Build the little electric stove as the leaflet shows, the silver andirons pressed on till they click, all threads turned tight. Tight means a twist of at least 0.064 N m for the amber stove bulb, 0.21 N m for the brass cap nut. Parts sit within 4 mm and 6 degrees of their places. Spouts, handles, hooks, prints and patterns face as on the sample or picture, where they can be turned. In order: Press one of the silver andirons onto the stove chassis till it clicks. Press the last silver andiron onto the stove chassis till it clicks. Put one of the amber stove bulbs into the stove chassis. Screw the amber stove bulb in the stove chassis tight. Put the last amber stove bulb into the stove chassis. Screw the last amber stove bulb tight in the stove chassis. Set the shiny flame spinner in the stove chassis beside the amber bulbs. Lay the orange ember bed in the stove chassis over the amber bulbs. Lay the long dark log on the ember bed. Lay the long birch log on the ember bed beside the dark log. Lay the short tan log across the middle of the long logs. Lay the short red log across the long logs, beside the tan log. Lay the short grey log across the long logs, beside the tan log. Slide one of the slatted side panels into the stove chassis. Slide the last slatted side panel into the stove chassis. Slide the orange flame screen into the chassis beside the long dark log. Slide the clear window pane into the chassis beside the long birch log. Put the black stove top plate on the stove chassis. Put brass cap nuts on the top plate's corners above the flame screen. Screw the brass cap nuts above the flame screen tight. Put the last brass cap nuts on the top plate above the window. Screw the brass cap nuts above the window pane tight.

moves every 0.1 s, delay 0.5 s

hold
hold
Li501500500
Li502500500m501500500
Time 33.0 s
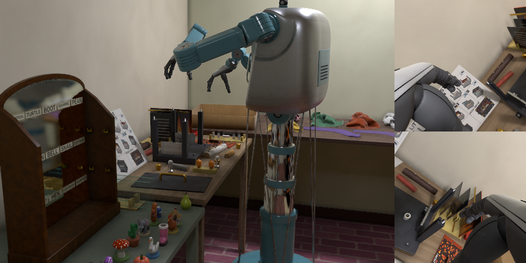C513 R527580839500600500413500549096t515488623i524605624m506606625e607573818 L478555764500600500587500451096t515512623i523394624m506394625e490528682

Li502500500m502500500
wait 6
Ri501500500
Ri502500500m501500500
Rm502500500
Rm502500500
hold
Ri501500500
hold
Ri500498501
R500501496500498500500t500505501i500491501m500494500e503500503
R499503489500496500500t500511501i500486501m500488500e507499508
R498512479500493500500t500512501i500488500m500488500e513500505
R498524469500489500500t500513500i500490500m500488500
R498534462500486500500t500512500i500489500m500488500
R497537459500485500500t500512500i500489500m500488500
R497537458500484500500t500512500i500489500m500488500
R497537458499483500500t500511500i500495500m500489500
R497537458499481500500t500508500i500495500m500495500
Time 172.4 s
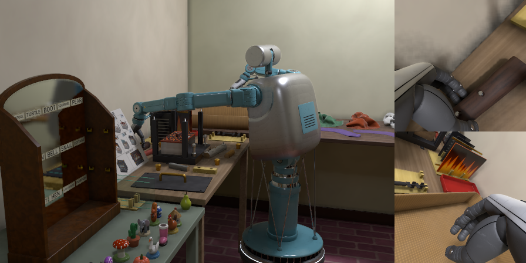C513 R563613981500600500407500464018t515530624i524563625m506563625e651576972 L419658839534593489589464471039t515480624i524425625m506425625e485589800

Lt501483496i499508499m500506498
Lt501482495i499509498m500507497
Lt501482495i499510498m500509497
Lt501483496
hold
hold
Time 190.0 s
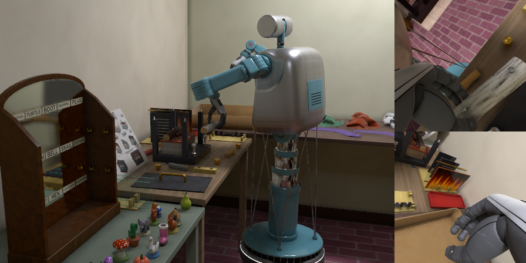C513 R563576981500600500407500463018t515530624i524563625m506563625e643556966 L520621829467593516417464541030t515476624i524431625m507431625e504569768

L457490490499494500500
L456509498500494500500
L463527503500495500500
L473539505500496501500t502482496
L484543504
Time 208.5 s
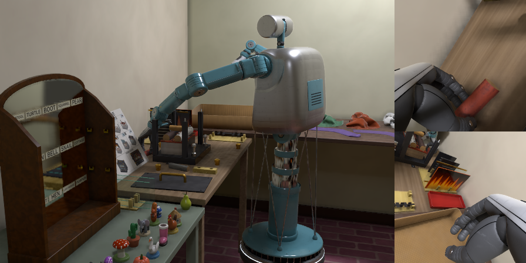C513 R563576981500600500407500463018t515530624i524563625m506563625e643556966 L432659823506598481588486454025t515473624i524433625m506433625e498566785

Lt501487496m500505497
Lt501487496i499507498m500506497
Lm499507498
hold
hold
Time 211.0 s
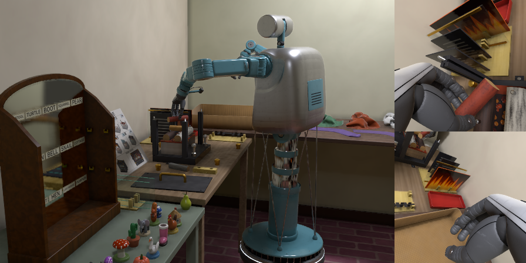C513 R563576981500600500407500463018t515530624i524563625m506563625e643556966 L475616838495598481552487416020t515471624i523435625m506436625e505546758

hold
L500502500500501500500
L501505500500502500500
L501507501
L500506501
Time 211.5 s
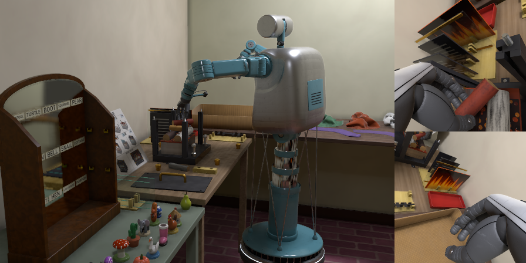C513 R563576981500600500407500463018t515530624i524563625m506563625e643556966 L480620839495598481548486413020t515471624i523435625m506436625e505548758

L500506500
L500506499
L500507500
L500506500
hold
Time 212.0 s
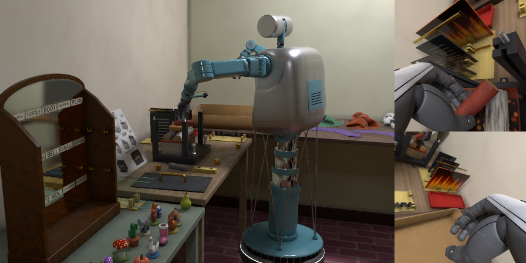C513 R563576981500600500407500463018t515530624i524563625m506563625e643556966 L480622839494598481547486413020t514471624i523436625m506436625e505548759

L500501500
hold
hold
Lt500493499i500503500m500503499
Lt500499500i500500501m500501500
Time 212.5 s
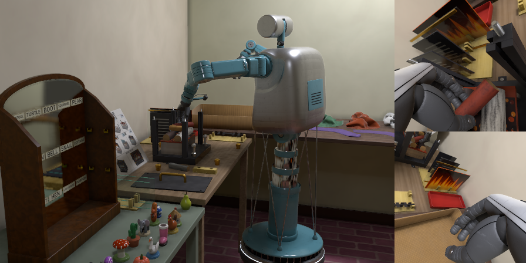C513 R563576981500600500407500463018t515530624i524563625m506563625e643556966 L480625839494598481547486413020t514471624i523436625m506436625e504549759

Lt500501500i500499500m500499500
Lt500501500i500498500m500498500
Lt500502500i500498500m500497500
Lt500502500i500497500m500497500
Lt500504500i500496500m500496500
L500500500i500498500
Lt501502500i500498500
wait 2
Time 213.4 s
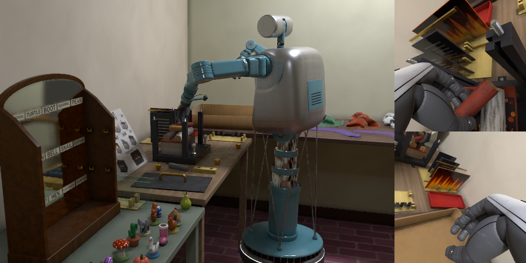C513 R563576981500600500407500463018t515530624i524563625m506563625e643556966 L480626839494598481547486413025t514474625i524433626m506434625e504549760

hold
L500495500t500504500i500496500m501496500
L500486500
L500473500m500496500
L500460499500501500500t500502500i500498500
L500451496500502500500
L499446493500504500500
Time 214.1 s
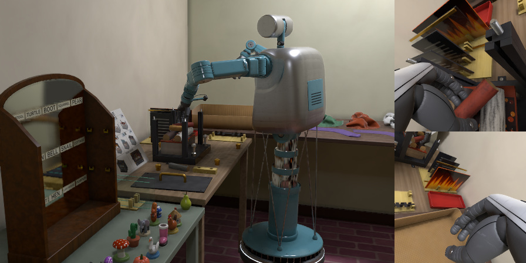C513 R563576981500600500407500463018t515530624i524563625m506563625e643556966 L480626839494598481547486413032t515477625i524430626m506430625e504549760

L499446488501507499500
L498447482502510498500
L497453472502514498500
L495461461503519498500
L494470454503523498500
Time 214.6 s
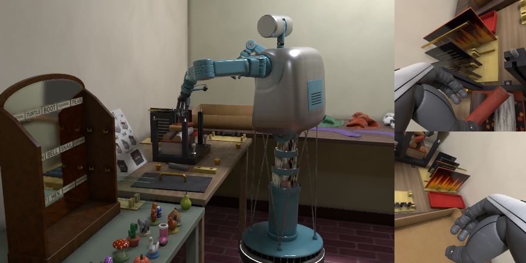C513 R563576981500600500407500463018t515530624i524563625m506563625e643556966 L480610838494598482546486412041t515481625i524425626m506425626e506546756

L492476450503523497500
L489480448503520497500e517507486
Re499502500 L486481447502517498500e511508491
R500500500 L485485447501514498500
L485489447500512498500
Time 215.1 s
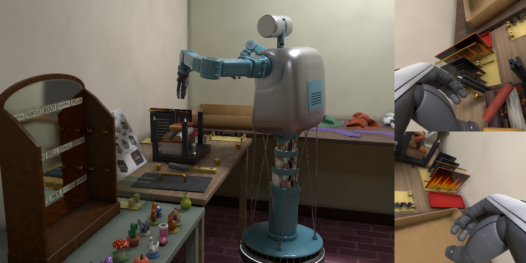C513 R563576981500600500407500463018t515530624i524563625m506563625e643556966 L479585827492599487525489404041t515481625i524425626m506425626e515544745

L489500446500511498500
L494513447500513498500
L499527451500514497500
L505537458500515497500
L508543465500514498500
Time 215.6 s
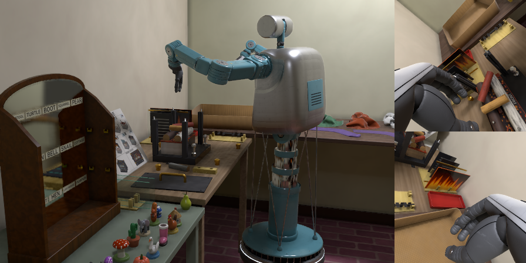C513 R563576981500600500407500463018t515530624i524563625m506563625e643556966 L473573800493600495491495401041t515481625i524425626m506425626e523547737

L509546471500512498500e508507496
L508548477500510498500e504507498
L506549482500509499500e503505499
L504550486500507499500e498502502
L504550489499505499500
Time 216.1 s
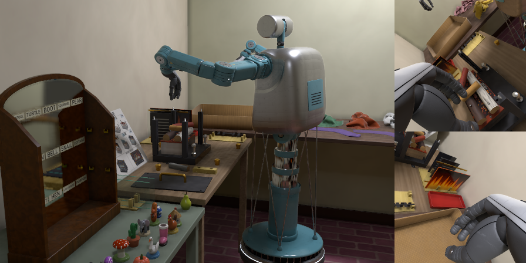C513 R563576981500600500407500463018t515530624i524563625m506563625e643556966 L472581775496600499467498406041t515481625i524425626m506425626e527549735

L503549492499504500500
L503549493500503500500
L501548495500502500500
L501548496
L500546498500501500500
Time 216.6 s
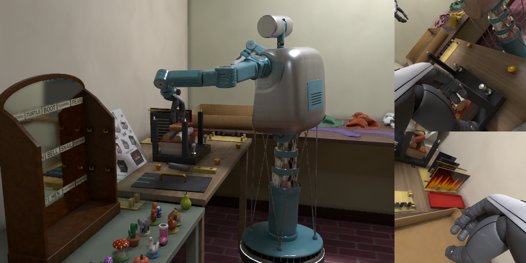C513 R563576981500600500407500463018t515530624i524563625m506563625e643556966 L476607763499600500451500413041t515481625i524425626m506425626e529551733

L500544498e475506525
L500538499500501501500e481513522
L500531500e488517516
L501522500
L502512500
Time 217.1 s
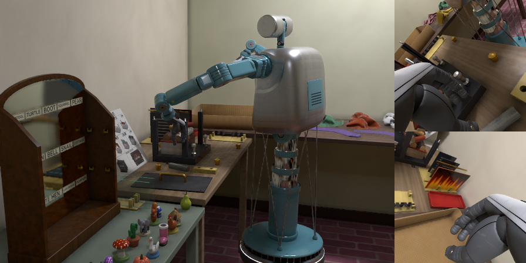C513 R563576981500600500407500463018t515530624i524563625m506563625e643556966 L477632760500600500447500415041t515481625i524425626m506425626e522550739

L500502500
hold
hold
hold
L500505500
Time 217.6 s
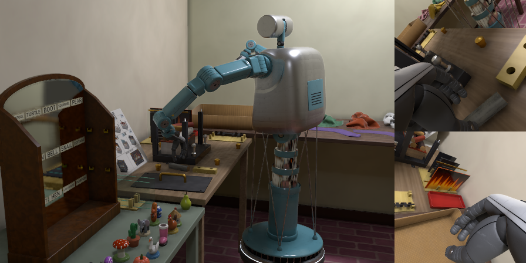C513 R563576981500600500407500463018t515530624i524563625m506563625e643556966 L477650760500600500446500416041t515481625i524425626m506425626e512556749

L500510500t500496500i500504500m500503500
L501515501i500502499m500502499
L500516501t501492499i500504499m500504499
L500515500t500498500i500501500m500501500
L500513499t500495499i500503500m500502500
Lt500502500i500501500
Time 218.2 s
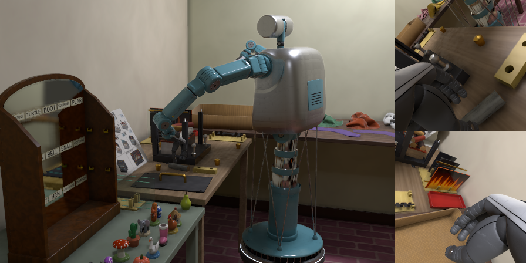C513 R563576981500600500407500463018t515530624i524563625m506563625e643556966 L477651760500600500446500416041t515481625i524425626m506425626e512556750

L500502500i500501500
hold
Lt500496500i500504500m500504500
hold
Li500504500m500504500
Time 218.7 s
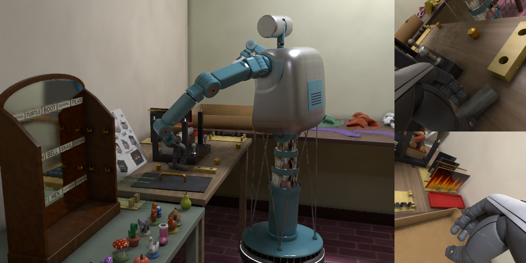C513 R563576981500600500407500463018t515530624i524563625m506563625e643556966 L477659760500600500446500416031t515475624i524429625m506428625e510563754

Lt500496500i500504500m500504500
Li500504500m500504500
Lt500501500i500499500m500499500
Lt500495498i500501499m500501499
Lt501490498i499503499m500503499
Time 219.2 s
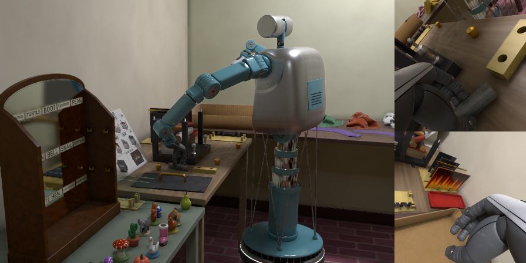C513 R563576981500600500407500463018t515530624i524563625m506563625e643556966 L477659760500600500446500416025t515473624i524433625m506433625e510564754

Lt501487497i499506499m500506498
hold
Li499507498m500507498
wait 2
L501492500t501488497
L501481500e506485485
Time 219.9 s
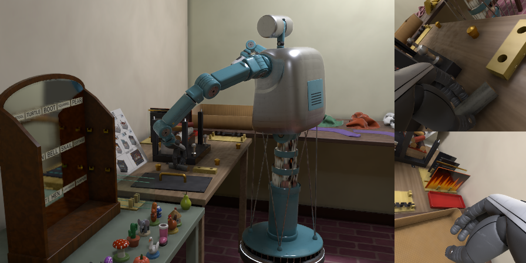C513 R563576981500600500407500463018t515530624i524563625m506563625e643556966 L477659760500600500446500416021t516470624i524434625m506434625e510564754

L500468500e510476479
L499459501e514474477
L499452502
L499448502
L498447504
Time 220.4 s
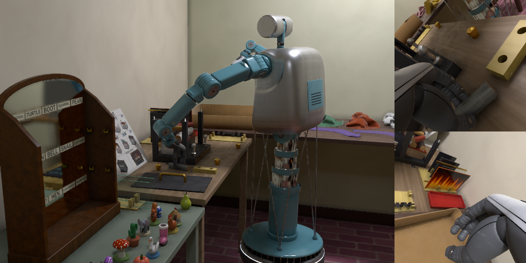C513 R563576981500600500407500463018t515530624i524563625m506563625e643556966 L477658760500600500446500416020t515471624i523435625m506435625e511563753

L498447505
L497448508
L495450512
L490457521
L485467530500501499500
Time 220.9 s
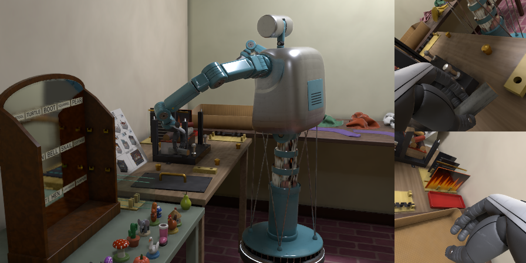C513 R563576981500600500407500463018t515530624i524563625m506563625e643556966 L477637760499600500446499416020t515471624i523435625m506435625e519550741

L479481533500506499500
L476491532500512500500
L484493531501516500500
L495490532501517500500
L504491538500513500500
